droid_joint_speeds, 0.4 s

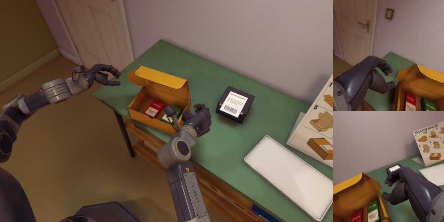R joints 60 83 -81 113 36 -53 117, 581 -160 982, 52 63 -58, 82 -57 12, 24, tips 15 27 124, 24 66 125, 6 66 125, -10 40 66, -22 40 59. L joints 51 64 -66 124 22 -85 110, 538 166 986, 62 -50 -60, -69 -72 -11, 24, tips 15 -27 125, 24 -67 125, 6 -66 125, -10 -42 65, -22 -39 59. Torso joints 440. Base. Camera 174 -384 1598, 46 38 -80, 60 -80 -3

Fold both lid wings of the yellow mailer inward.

[-0.23, 0.04, 0.04, -0.24, 0.06, -0.01, -0.06, 0.75, 0.000, 0.000, 0.000, 0.000, 0.000, 0.000, 0.000, 0.000, 0.000, 0.000, 0.000, 0.000, 0.000, 0.000, 0.000, -0.16, 0.06, 0.06, -0.22, 0.01, 0.04, -0.02, 0.74, 0.000, 0.000, 0.000, 0.000, 0.000, 0.000, 0.000, 0.000, 0.000, 0.000, 0.002, 0.001, 0.000, 0.000, 0.000, 0.000, 0.000, 0.000, 0.000]
